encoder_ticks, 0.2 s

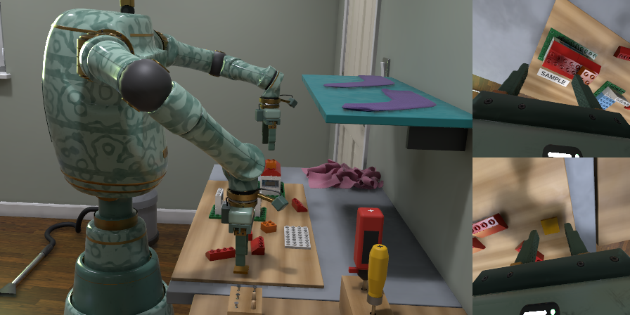R joints 92 62 -126 106 -121 62 -145, 389 -356 48, 1 0 -100, -5 -100 0, 46. L joints 76 55 -83 108 109 -104 99, 439 271 159, 0 1 -100, 24 -97 -1, 78. Torso joints 382. Base. Camera 432 -1426 551, -6 97 -25, 100 6 2
3094,2758,610,3252,667,2750,402,46,2908,2673,1107,3280,3283,869,3179,78,382,0,0,2048

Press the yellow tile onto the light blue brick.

3094,2757,610,3253,665,2751,405,46,2908,2673,1107,3280,3283,869,3179,78,382,0,0,2048
